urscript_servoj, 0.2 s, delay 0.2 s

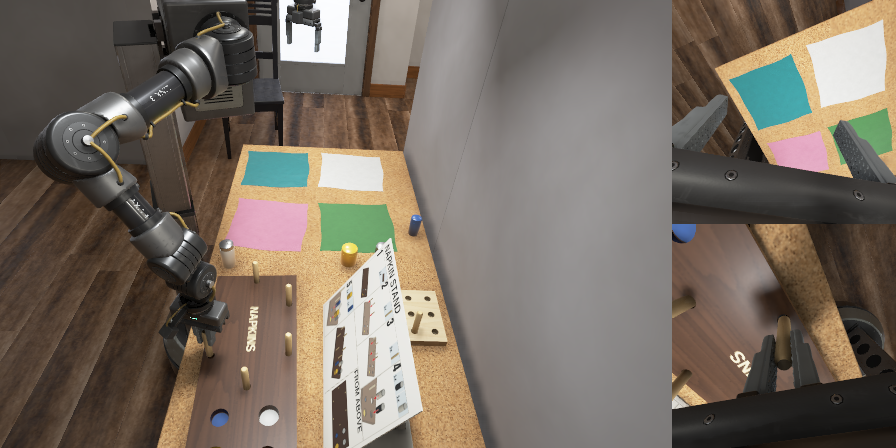R joints 93 143 -147 104 -36 -14 -10, -99 -571 101, 0 0 -100, -82 58 0, 15. L joints 128 43 -119 129 -72 20 -152, 419 290 447, 0 0 -100, 57 -82 0, 110. Torso joints 931. Base. Camera -81 -1175 934, 32 69 -65, 92 -37 6
servoj([1.6308, 2.5018, -2.5654, 1.8211, -0.6355, -0.2518, -0.1695]) # right
rq_move(220) # right
servoj([2.2368, 0.7459, -2.0796, 2.2573, -1.2498, 0.3488, -2.6570]) # left
rq_move(0) # left
set_torso([0.931])
set_base([0.000, 0.000, 0.0000])

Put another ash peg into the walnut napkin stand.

servoj([1.6808, 2.5245, -2.5638, 1.7882, -0.6662, -0.2625, -0.2028]) # right
rq_move(255) # right
set_base([0.000, 0.000, -0.0002])
